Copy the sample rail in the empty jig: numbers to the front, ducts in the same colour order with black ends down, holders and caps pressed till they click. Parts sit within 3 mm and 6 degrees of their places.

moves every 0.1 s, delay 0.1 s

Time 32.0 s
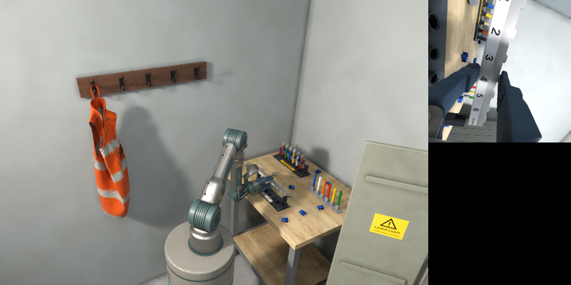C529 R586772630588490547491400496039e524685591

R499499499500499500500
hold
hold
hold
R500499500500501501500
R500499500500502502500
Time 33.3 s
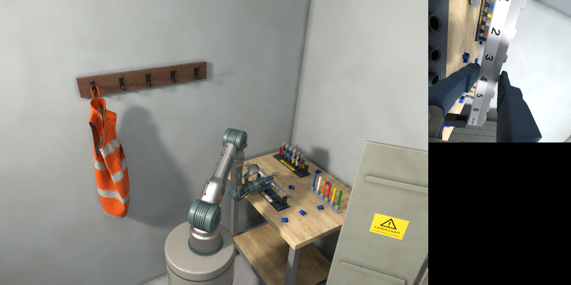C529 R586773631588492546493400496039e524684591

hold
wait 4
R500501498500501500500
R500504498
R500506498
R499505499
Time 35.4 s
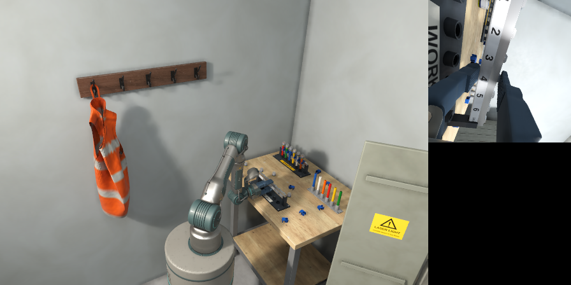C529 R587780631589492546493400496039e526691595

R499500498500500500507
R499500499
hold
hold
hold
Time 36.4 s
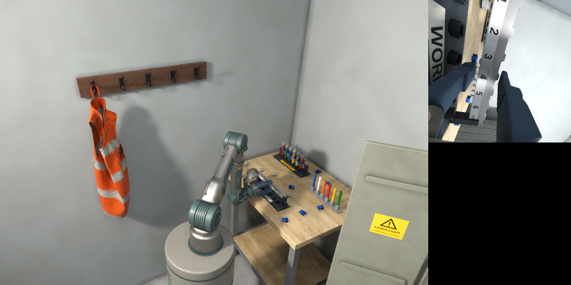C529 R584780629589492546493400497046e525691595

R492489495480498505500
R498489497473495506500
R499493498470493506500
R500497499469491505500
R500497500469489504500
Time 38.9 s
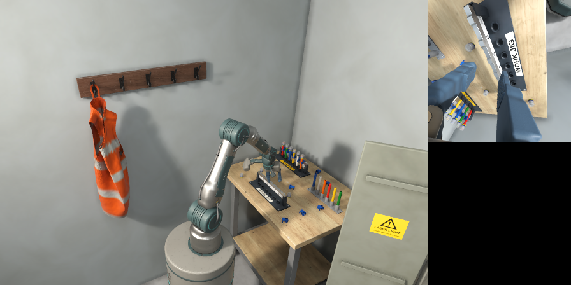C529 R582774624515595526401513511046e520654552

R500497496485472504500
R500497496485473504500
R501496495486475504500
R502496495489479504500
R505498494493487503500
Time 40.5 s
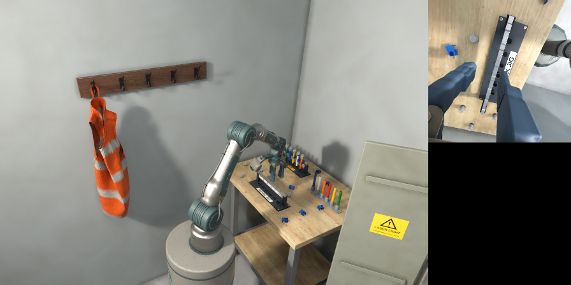C529 R586772625500600500411500455046e530661565

B537544500
B541549500
B544552500
B545553500
B544552500
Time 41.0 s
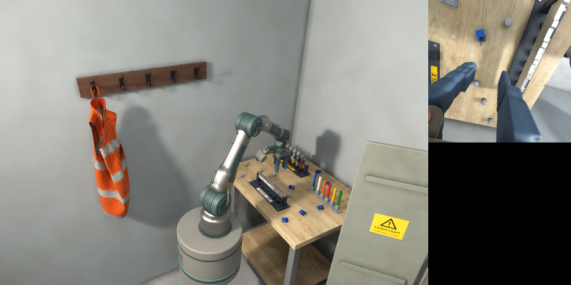C529 R598773652500600500411500455046e542662592

B541548501
B536543501
B530536500
B524529500
B516519500
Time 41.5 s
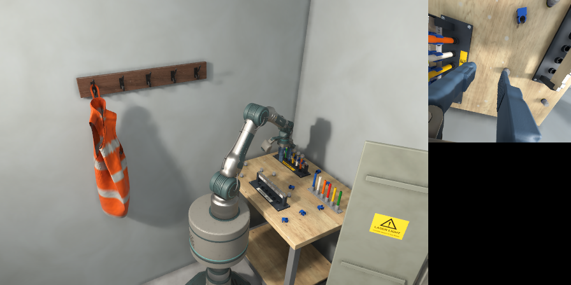C529 R610773680500600499411499455046e553661619

B508509500
hold
R499498497501500500500
hold
hold
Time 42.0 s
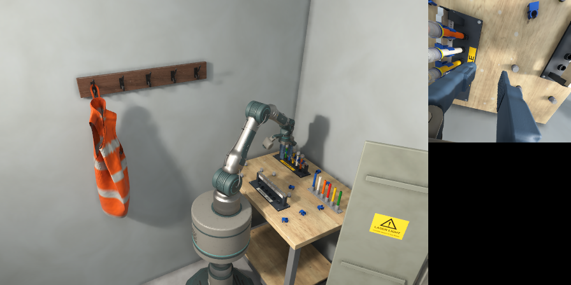C529 R612772685500600500411500455046e556661625

hold
hold
hold
R503489498
R509479498
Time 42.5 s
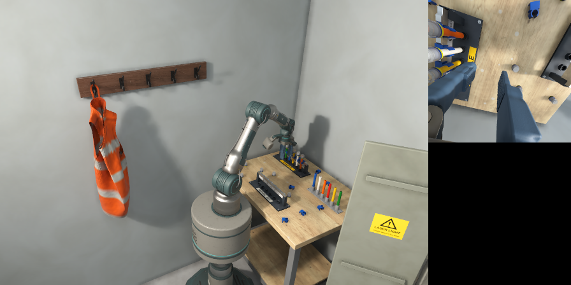C529 R612773686500600500411500455046e556661625

R527471497500499500500
R545472497
R559478496500498500500
R563486496
R564493495500498499500
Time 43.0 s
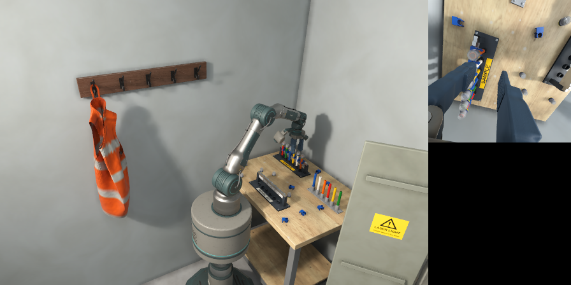C529 R632761685499600500412499453046e563665625

R564500495500498499500
R562511495500498499500
R558524496500498499500
R547539496
R536550497500498499500
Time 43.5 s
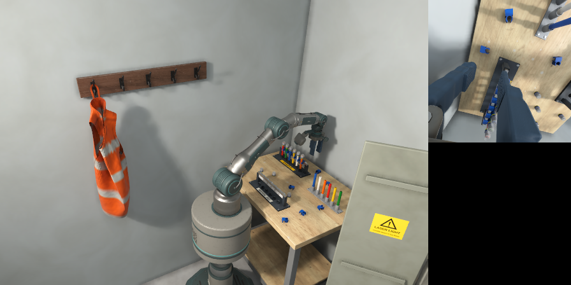C529 R663766684499600500414499450046e584687630

R523556498
R513555498
R505544498501499498500
R501530499
R499515499
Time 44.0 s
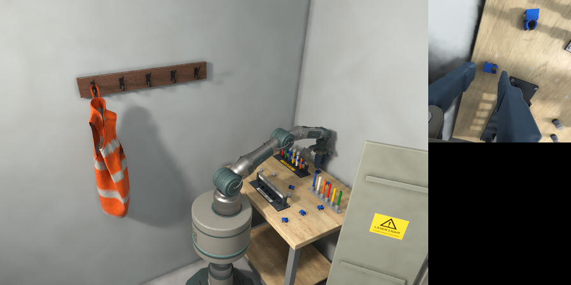C529 R672791684500600500415500448046e594706633

R499506499
hold
hold
hold
R500505500500501501500
R501512501
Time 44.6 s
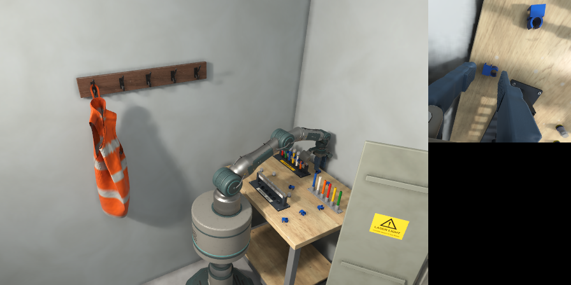C529 R672794684500600500415500448046e594707633

R501519501
R500517500
R499514499
R499509499
hold
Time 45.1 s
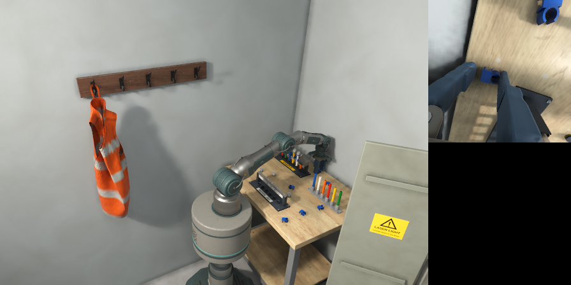C529 R673803685499600500414499449046e596713634

hold
R498501498
R498501498500500500460
R498501498500500500460
R498501498500501500460
R498501498500500500460
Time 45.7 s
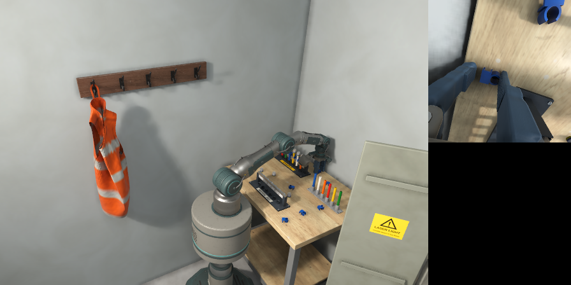C529 R673803685500600500414500449040e596713635

R498501498500500500500
hold
hold
hold
R498490498
R497477498
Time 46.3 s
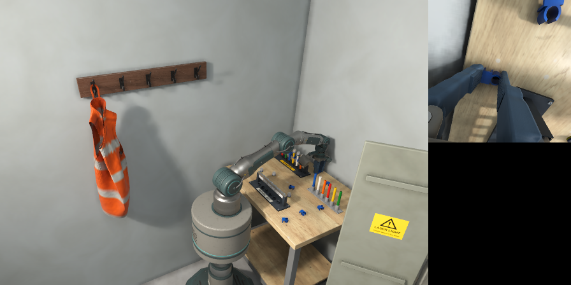C529 R673803685500600500414500449032e596713635

R494455497
R488442495500501500500
R479436492
R469441489
R458451486500501501500
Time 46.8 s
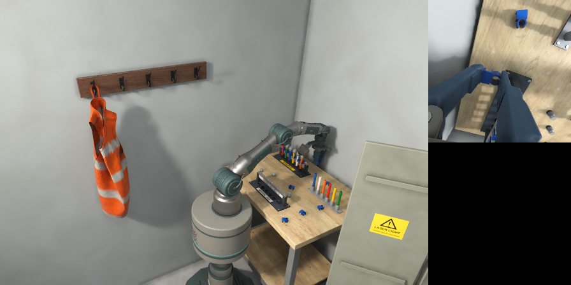C529 R667780683500600500414500450032e591698632

R449461483
R442473481500501501500
R438481479
R436489479500501501500
R436492478499502501500
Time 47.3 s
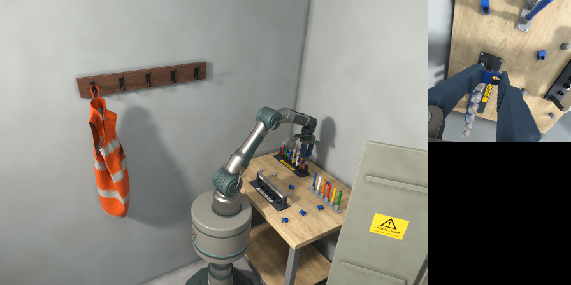C529 R640765674501600501413501451032e570668622

R436494479
R436494479
R435495479500501501500
R435495478
R435496479500501501500
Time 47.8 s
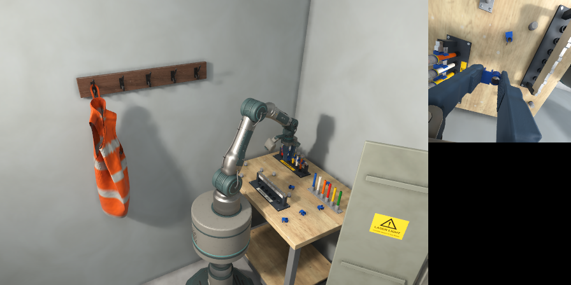C529 R608762663501600500412501453032e548651610

R436498479500501502500
R436504479
R439512480500501501500
R447524483
R458533487500501501500
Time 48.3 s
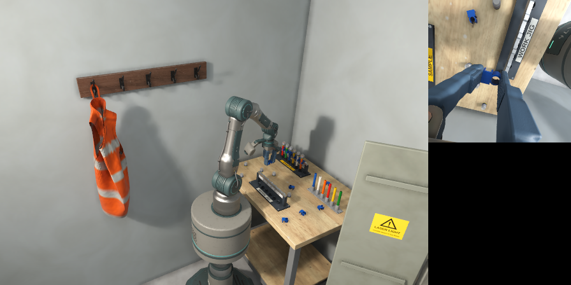C529 R577765652501600500411501455032e528643596

R475534492
R489528496
R497516499500500501500
R499506499
R499500499
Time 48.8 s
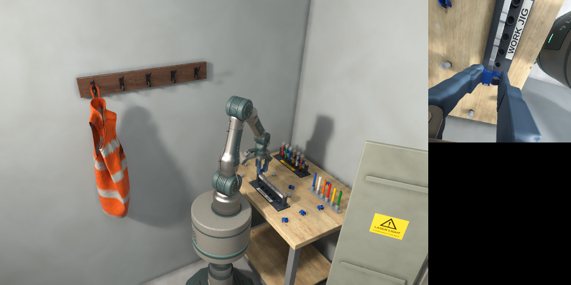C529 R568778650499600500411499455032e529644599

hold
hold
R500499499
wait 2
R499501498
R499504497499500500500
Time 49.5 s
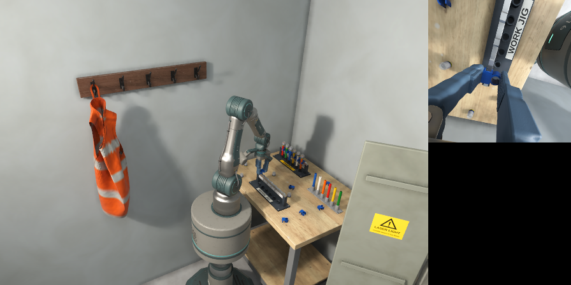C529 R569778650499600500411500455032e529644599

R499508497
R499510499
R499511499
R500510499
R500510499
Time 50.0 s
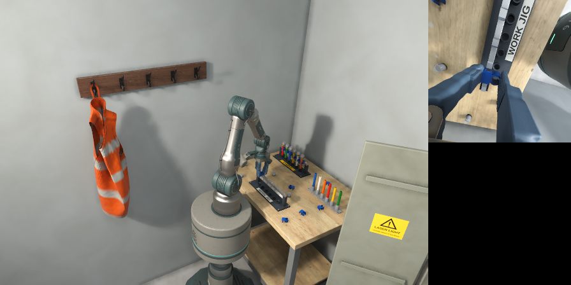C529 R568783649499600499411499455032e531645602

R500509499
R499508499
R499510498
R499512499
R499511499
